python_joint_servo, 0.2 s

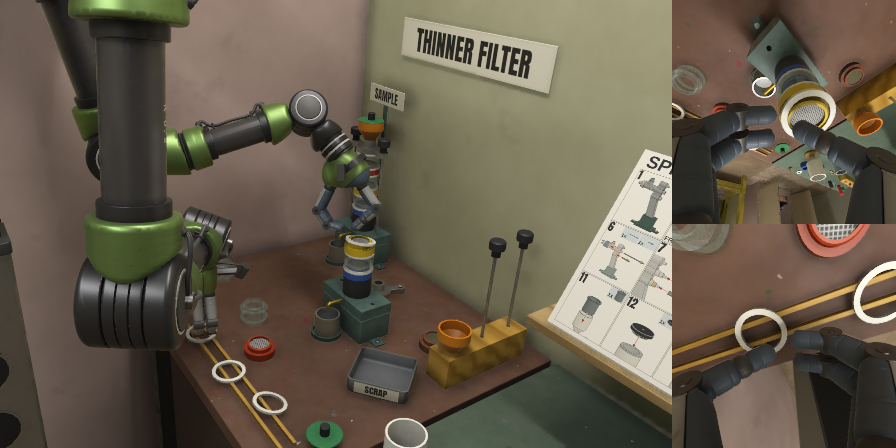R joints -56 -19 101 17 -45 153, 236 51 41, 0 0 -100, -26 -97 0, 14, tips 0 -16 130, 12 15 130, -12 15 131. L joints -17 6 100 34 -69 152, 511 -5 199, -7 -25 -97, 68 -72 14, 14, tips 0 16 129, 12 -15 131, -12 -15 131. Torso joints 774. Base. Camera -112 -847 695, 52 74 -42, 83 -56 5
right.servo_j([-0.981, -0.339, 1.770, 0.298, -0.782, 2.672])
right.gripper.move(0.014)
right.move_thumb(0.000, -0.016, 0.130)
right.move_index(0.012, 0.015, 0.130)
right.move_middle(-0.012, 0.015, 0.131)
left.servo_j([-0.290, 0.099, 1.753, 0.590, -1.210, 2.654])
left.gripper.move(0.014)
left.move_thumb(0.000, 0.016, 0.129)
left.move_index(0.012, -0.015, 0.131)
left.move_middle(-0.012, -0.015, 0.131)
torso.move(0.774)
base.move(0.000, 0.000, 0.000)

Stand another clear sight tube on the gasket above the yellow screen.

right.move_middle(-0.012, 0.015, 0.130)
left.servo_j([-0.291, 0.106, 1.782, 0.582, -1.241, 2.675])
left.move_index(0.012, -0.014, 0.131)
left.move_middle(-0.012, -0.015, 0.130)
